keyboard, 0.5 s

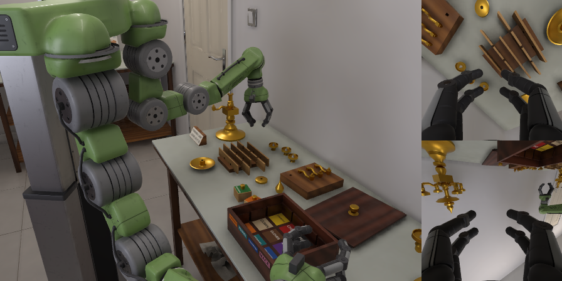R 209 491 561, 62 0 78, -78 0 62, 54, tips 18 -35 146, 18 35 147, -18 35 147, -18 -34 147. L 179 543 1350, 11 99 -2, -94 11 33, 31, tips 19 23 146, 18 -24 146, -18 -23 146, -18 23 146. Base. Camera 1495, -1 42 91, 100 2 0

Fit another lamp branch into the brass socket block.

L> d77 f23 s107 q24 l1
